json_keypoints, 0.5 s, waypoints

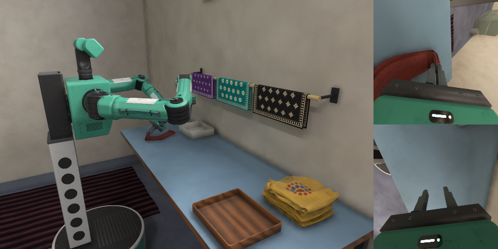R 544 -228 233, 1 1 -100, 100 1 1, 40. L 422 119 49, -62 37 -69, -59 37 72, 4. Base. Camera -67 -1464 637, 42 85 -31, 89 -45 -3
{"right": {"points": [543.7, -229.3, 353.4, 514.3, -228.1, 233.2, 574.5, -227.7, 233.6]}, "left": {"points": [496.1, 74.5, 132.5, 414.8, 123.0, 57.9, 428.8, 114.3, 40.7]}, "base": [0.0, 0.0, 0.000]}

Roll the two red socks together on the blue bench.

{"right": {"points": [543.6, -229.3, 353.3, 514.2, -228.1, 233.2, 574.4, -227.7, 233.5]}, "left": {"points": [510.9, 65.3, 106.7, 424.0, 117.6, 41.6, 434.8, 110.9, 25.2]}, "base": [0.1, -0.2, 0.000]}
